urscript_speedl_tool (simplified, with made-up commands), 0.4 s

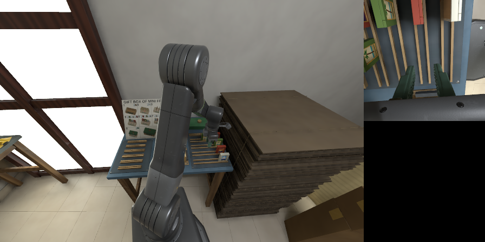R 167 586 498, -1 100 0, 7 0 -100, 29. Base. Camera 1530, 0 63 77, 100 0 0

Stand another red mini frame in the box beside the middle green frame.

speedl(in_tool([0.194, -0.009, 0.038, 0.00, 0.00, 0.00]), a=5)
rq_move(188)
set_base([0.000, 0.000, 0.000])
